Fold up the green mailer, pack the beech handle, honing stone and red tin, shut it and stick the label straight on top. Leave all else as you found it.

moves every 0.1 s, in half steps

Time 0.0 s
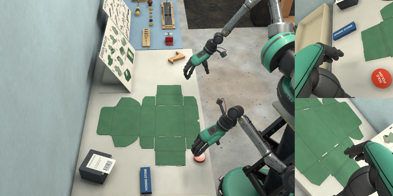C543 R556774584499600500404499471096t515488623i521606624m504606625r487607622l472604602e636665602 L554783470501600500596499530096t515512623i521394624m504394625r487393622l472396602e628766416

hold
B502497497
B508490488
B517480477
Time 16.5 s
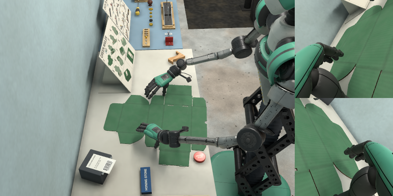C543 R502811584462592488427462444096t518492623i521606624m504606625r487607622l472604602e615747604 L492811509466591522555538426096t515509623i521394624m504394625r487393622l472396602e591744450

Rt501500500 Lt501498501 B495474503
Rt498500500 B493466504
Rt500499500 Lt504498501 B493463504
Rt500499500 B494466504
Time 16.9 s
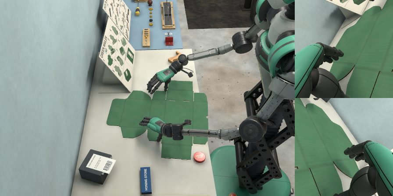C543 R506811596461591488427462443096t518492623i521606624m504606625r487607622l472604602e619747617 L497811520466592521556538426096t514508624i521394624m504394625r487393622l472396602e596744462

Rt500499500 Lt503500500 B495475503
Rt496500500 B497487501
Rt501499499
Rt500498499
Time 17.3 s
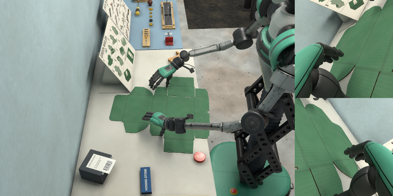C543 R508811602462591487428462443096t517492623i521606624m504606625r487607622l472604602e621747623 L499811526466592521556538427096t517508624i521394624m504394625r487393622l472396602e599744469

Rt498499500
Rt502500500
Rt502501500 Lt498501499
Rt501501500
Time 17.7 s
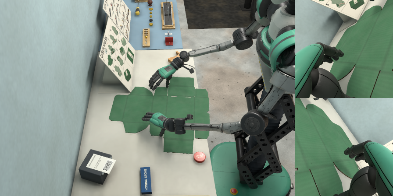C543 R508811602462591487428462443096t518492623i521606624m504606625r487607622l472604602e621747623 L499811526466592521556538427096t517508623i521394624m504394625r487393622l472396602e599744469

Rt496500500 Lt499500500
Rt501499500 Lt500499501
Rt501499500
hold
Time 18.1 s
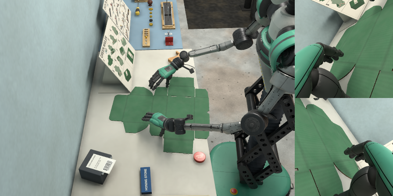C543 R508811602462592488427462443096t518491623i521606624m504606625r487607622l472604602e621747623 L499811526466592521556538427096t517507624i521394624m504394625r487393622l472396602e599744469

Rt500499500 Lt499500500
Rt496500500 Lt499500499
Rt501499500 L500500500t499501499
Rt500499500 Lt499500500
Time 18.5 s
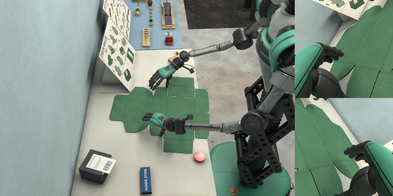C543 R508811602462592487427462443096t517491623i521606624m504606625r487607622l472604602e621747623 L499811526466592521556538427096t516507623i521394624m504394625r487393622l472396602e599744469

Rt497500499 B496497503
Rt497500499 Lt499500500 B487491510
Rt501499500 B477483517
Rt502499500 B470478523
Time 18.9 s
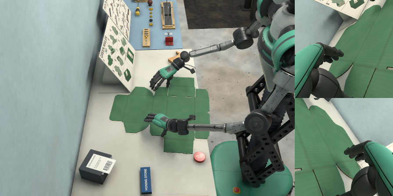C543 R511811601463592487429462441096t514492623i521606624m504606625r487607622l472604602e624747626 L504811525466592521558538428095t513504624i521394624m504394625r487393622l472396602e606744471

Rt503499500 Lt503503500 B466475526
Rt498500500 B466475526
Rt503499500 Lt502503500 B470477523
Rt503499500 Lt501505499 B477483518
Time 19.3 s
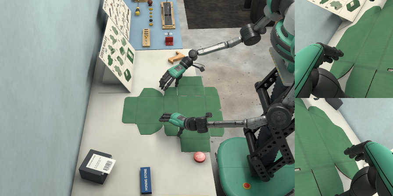C543 R524810600463591484434461436096t515492623i521606624m504606625r487607622l472604602e633747633 L522810524463591518563538433096t515507624i521394624m504394625r487393622l472396602e627744477

Rt503497500 Lt500505499 B486490511
Rt498497500 Lt500504499
Rt498496499
Rt500496499
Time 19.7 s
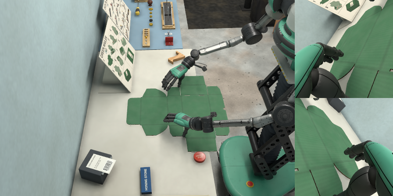C543 R526811600463591483435462434096t517489623i521606624m504606625r487607622l472604602e635747635 L526811524463591517565538434096t515512623i521394624m504394625r487393622l472396602e632744479

Rt502497499
Lt499500500
Rt504499499
hold
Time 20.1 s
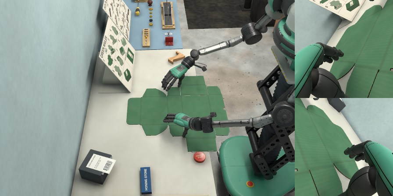C543 R526811600463591483435462434096t518488623i521606624m504606625r487607622l472604602e635747635 L526811524463591517565538434096t515512623i521394624m504394625r487393622l472396602e632744479

Rt502498499
Rt500499499
hold
R500500500500500500500
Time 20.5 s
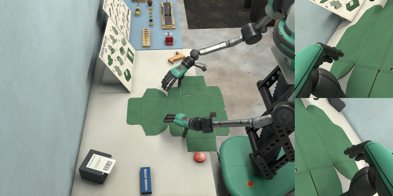C543 R526811600463592483435462434096t518488622i521606624m504606625r487607622l472604602e635747635 L526811524464592517565538434096t515512623i521394624m504394625r487393622l472396602e632744479

Rt498501500
Rt501501500
Rt500501501
hold
Rt498502501
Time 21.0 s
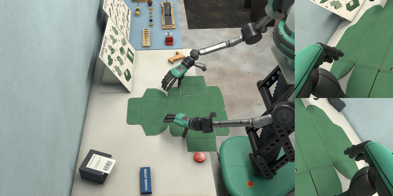C543 R526811600464592483435462434096t518488622i521606624m504606625r487607622l472604602e635747635 L526811524463591517565538434096t515512623i521394624m504394625r487393622l472396602e632744479

Rt499502500
Rt501501500
Rt499501500
Rt499502501
Rt502502501
Rt501502501
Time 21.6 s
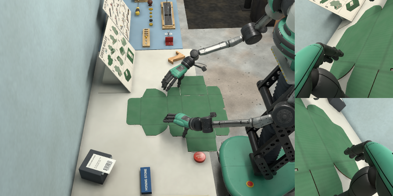C543 R526811600464592483435462434096t518490623i521606624m504606625r487607622l472604602e635747635 L526811524463591517565538434096t515512623i521394624m504394625r487393622l472396602e632744479

Rt500502500
Rt501501500
Rt500501500
Rt499501500
Rt502501500
Rt501501500
Lt500499499
Rt499500500
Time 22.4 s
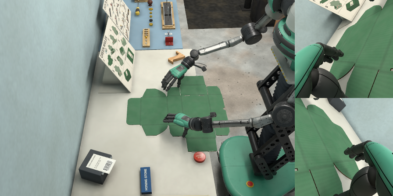C543 R526811600463592483435462434096t518492622i521606624m504606625r487607622l472604602e635747635 L526811524463591517565538434096t515511622i521394624m504394625r487393622l472396602e632744479

Rt497501500 Lt500498500
Rt501500500 Lt500501501
Rt501500500
Rt495498501
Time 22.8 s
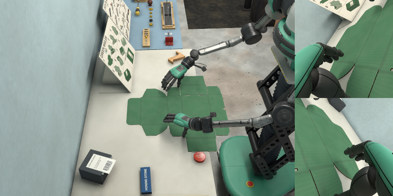C543 R526811600463592483435462434096t517492623i521606624m504606625r487607622l472604602e635747635 L526811524463591517565538434096t515512623i521394624m504394625r487393622l472396602e632744479

R503498501t494497500
R507500503t500496500 L504500499
R513502506t503496499 L510500501
R512500504t503498499 L512500499
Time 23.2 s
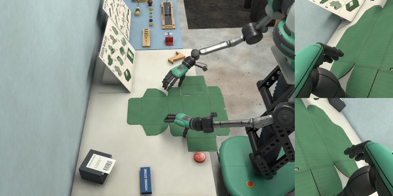C543 R527811600463592483435462434096t515488623i521606624m504606625r487607622l472604602e637747635 L527811524463591517564538434096t515512623i521394624m504394625r487393622l472396602e633744478

R512500499498500501500 L510500501
Rt501499499 L507500503
R499500496 L499500503
R482500498t501499500 L481500500
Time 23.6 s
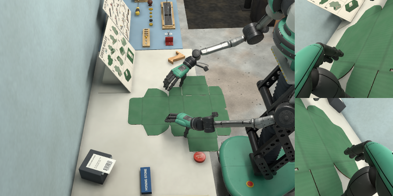C543 R528811600463591483435461434096t515486622i521606624m504606625r487607622l472604602e638748636 L528811524463591517564538434096t515512623i521394624m504394625r487393622l472396602e634744478

R469500501 L467500498
R473500499t501502500 L472500502
R484502494t500503501 L486500507
R494502487t500505501 L497500514
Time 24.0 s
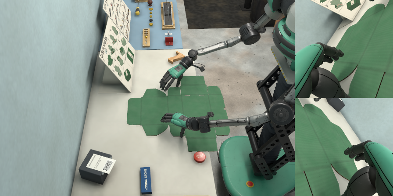C543 R523811600463591483435462434096t515485621i521606624m504606625r487607622l472604602e633746633 L523811525464592517565538434096t514514622i521394624m504394625r487393622l472396602e629743481

R501500483t501507502 L499500517
R503498486t502508502 L500498514501502502500
R502496492496500501500t503508502 L500496507503502501500t503497501
R499490496493498500500t505507502 L502490503507502500500t505495502
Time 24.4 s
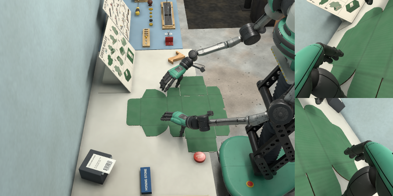C543 R523810598463591482435461435096t512489622i521606624m504606625r487607622l472604602e633747633 L523810527463591518563539433096t511517621i521394624m504394625r487393622l472396602e629743482

R501484494491496501500t506505501 L502484503510502501500t506494503
R503480493486496500500t507503501 L503480505514502500500t508493503
R503478491482496498500 L503476508518504498500t509491504
R501472490478496495500t509503501 L501472512524504496500t510490504
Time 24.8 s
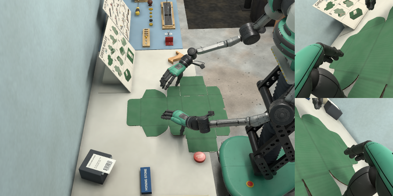C543 R523806597465589472437455436096t510487622i521606624m504606625r487607622l472604602e632746633 L523806527465589528562545435096t510518620i521394624m504394625r487393622l472396602e629744482

R499468488474498493500 L499468513527504494500t511488505
R498470487474500493500t512504502 L497470514524502493500t513486506
R498476487479500494500t513504502 L498474511520498494500t515484506
R499488496t514505502 L499488503t516482507
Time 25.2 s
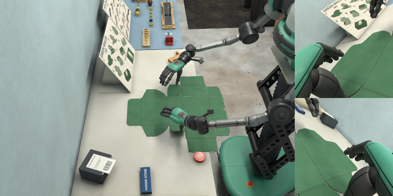C543 R523800596469586460437450441096t511485621i521606624m504606625r487607622l472604602e631745633 L523800528469586540563550441096t511517620i521394624m504394625r487393622l472396602e628743482

R501504509500502500500 L503504493501498502500t516482506
R503520522512502504500 L503522483489498505500t515483505
R502530532522504507500t497499500 L501530468480496506500t497503499
R503538522526506507500t493497500 L502538474474494505500t491510498
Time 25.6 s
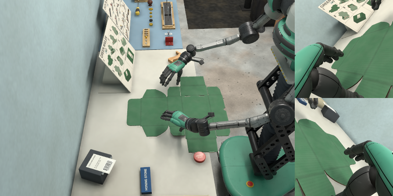C543 R523805601465589470437454437096t520489623i521606624m504606625r487607622l472604602e632746635 L523805523466589531562546437096t522504625i521394624m504394625r487393622l472396602e629743481

R501540509525508505500 L502540489474492505500t491510498
R499528496519506504500 L499530503481494503500t495505498
R499516488513504501500t499500500 L498516511487496502500
R498506487 L497506514
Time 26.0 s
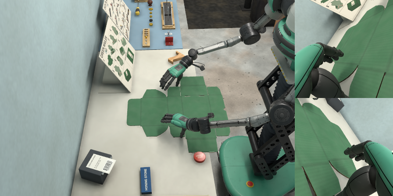C543 R523810601463591483435461434096t516487623i521606624m504606625r487607622l472604602e633746633 L523811523463591517564538434096t515512623i521394624m504394625r487393622l472396602e629743481

R499502488 L500500514t500501500
R500498493
Lt502499501
hold
Rt501502501 Lt502498501
